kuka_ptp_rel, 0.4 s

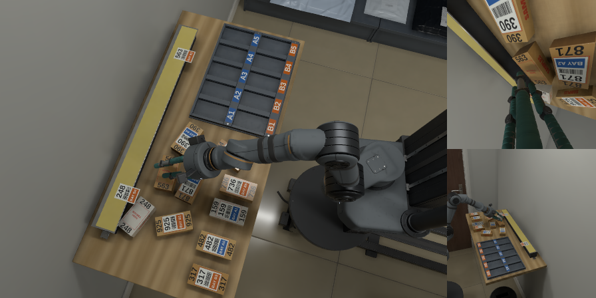R joints -33 32 14 113 -15 4 104, 726 91 24, 75 0 -66, -66 1 -75, 32. Torso joints 606. Camera 516 374 1028, 3 -34 -94, -99 -10 0

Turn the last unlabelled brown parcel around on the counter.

PTP_REL {A1 -29.88, A2 31.24, A3 12.68, A4 -20.52, A5 -26.40, A6 12.34, A7 26.07}
GRIP(85.1)
